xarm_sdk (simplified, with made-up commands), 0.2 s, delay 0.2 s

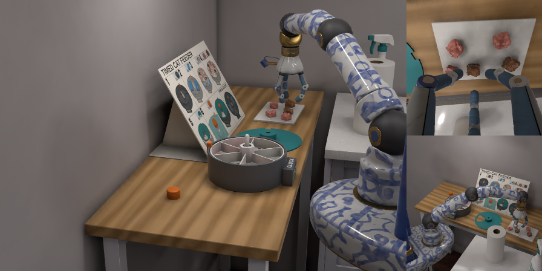R 574 -320 73, 0 -1 -100, -17 -99 1, 46, tips 0 -31 147, 27 16 147, -27 16 146. Base. Camera -459 1245 641, 63 -69 -36, -74 -67 -2
arm.set_servo_cartesian([574.4, -320.0, 73.1, 179.4, 0.0, -9.6])
arm.set_gripper_position(275)
arm.move_thumb(0.0, -31.2, 146.8)
arm.move_index(26.5, 15.7, 146.6)
arm.move_middle(-26.7, 15.8, 146.4)
base.move(0.0, 0.0, 0.0)

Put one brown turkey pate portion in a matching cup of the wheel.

arm.set_servo_cartesian([575.9, -318.2, 33.0, 179.3, 0.0, -9.3])
arm.set_gripper_position(252)
arm.move_thumb(0.0, -28.2, 146.8)
arm.move_index(24.5, 13.7, 146.6)
arm.move_middle(-24.7, 14.8, 146.4)
